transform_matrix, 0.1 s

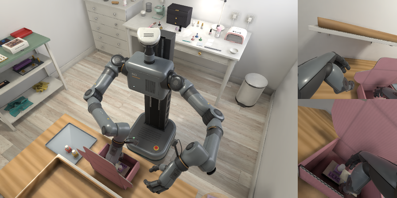R 620 89 49, -4 -1 -100, 100 -7 -4, 55, tips 16 11 124, 27 83 125, 6 83 125, -16 82 121. L 662 309 238, 9 -74 -67, -99 -14 1, 35, tips 17 -21 123, 26 -73 124, 6 -72 124, -15 -73 121. Base. Camera 929 439 1047, -60 -30 -74, -45 89 0
right matrix: 0.065 0.997 -0.040 0.620 0.998 -0.066 -0.011 0.089 -0.014 -0.039 -0.999 0.049; gripper: 0.055; thumb: 0.016 0.011 0.124; index: 0.027 0.083 0.125; middle: 0.006 0.083 0.125; ring: -0.016 0.082 0.121
left matrix: 0.101 -0.990 0.095 0.662 -0.663 -0.138 -0.736 0.309 0.742 0.012 -0.671 0.238; gripper: 0.035; thumb: 0.017 -0.021 0.123; index: 0.026 -0.073 0.124; middle: 0.006 -0.072 0.124; ring: -0.015 -0.073 0.121
base: 0.000 0.000 0.000

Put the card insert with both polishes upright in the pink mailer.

right matrix: 0.031 1.000 0.004 0.619 1.000 -0.031 -0.002 0.093 -0.002 0.004 -1.000 0.097; gripper: 0.062; thumb: 0.016 0.007 0.124; index: 0.027 0.085 0.125; middle: 0.006 0.087 0.125; ring: -0.016 0.087 0.121
left matrix: 0.101 -0.990 0.095 0.662 -0.663 -0.138 -0.736 0.309 0.742 0.011 -0.671 0.239; gripper: 0.036; thumb: 0.017 -0.020 0.123; middle: 0.006 -0.073 0.124; ring: -0.015 -0.074 0.121
